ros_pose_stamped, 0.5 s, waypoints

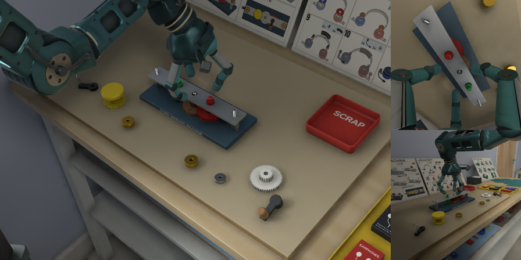R 437 -260 83, 0 -1 -100, 8 100 -1, 64, tips 0 -40 147, 35 20 147, -35 20 147. Base. Camera -441 -454 894, 67 16 -72, 13 -99 -9
pose: {position: {x: 0.4373, y: -0.2605, z: 0.0828}, orientation: {x: -0.038, y: -0.999, z: 0.003, w: 0.000}}
gripper: {position: 0.0642}
thumb: {thumb_x: 0.0000, thumb_y: -0.0404, thumb_z: 0.1474}
index: {index_x: 0.0349, index_y: 0.0201, index_z: 0.1469}
middle: {middle_x: -0.0351, middle_y: 0.0203, middle_z: 0.1469}
base: {forward: 0.0000, left: 0.0000, turn_left: 0.000}

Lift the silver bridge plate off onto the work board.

pose: {position: {x: 0.4366, y: -0.2601, z: 0.0595}, orientation: {x: -0.038, y: -0.999, z: 0.003, w: 0.000}}
gripper: {position: 0.0639}
thumb: {thumb_x: 0.0000, thumb_y: -0.0407, thumb_z: 0.1466}
index: {index_x: 0.0345, index_y: 0.0206, index_z: 0.1470}
middle: {middle_x: -0.0351, middle_y: 0.0200, middle_z: 0.1470}
